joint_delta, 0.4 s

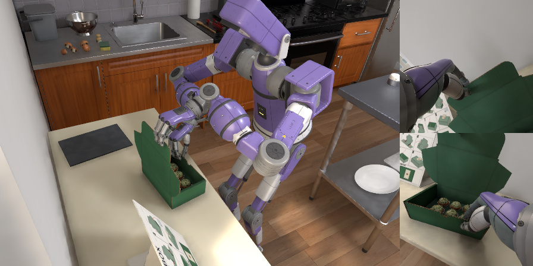R joints 58 51 -68 136 7 -70 92, 417 -63 912, 17 37 -91, 99 -6 16, 2, tips 15 38 125, 21 54 125, 4 55 125, -13 54 122. L joints 95 27 -68 120 16 -96 72, 556 23 1117, 48 0 -88, -88 0 -48, 0, tips 15 -40 124, 21 -53 125, 4 -53 125, -13 -54 123. Torso joints 459. Base. Camera 950 753 1772, -49 -63 -60, -81 58 5

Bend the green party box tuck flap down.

R501499500498502500500499t502521492i499489496m500495498r501498498 L449528386591250491583500t502477489i499514494m501507497r501507497 B500500500
